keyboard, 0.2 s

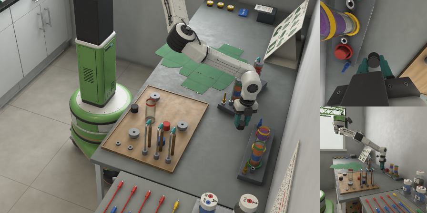R 432 1221 1335, 0 100 0, -98 0 -19, 35. Base. Camera 2121, 4 65 76, 100 -6 0

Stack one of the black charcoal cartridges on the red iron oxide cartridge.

> d48 r22 s2 e2 x5
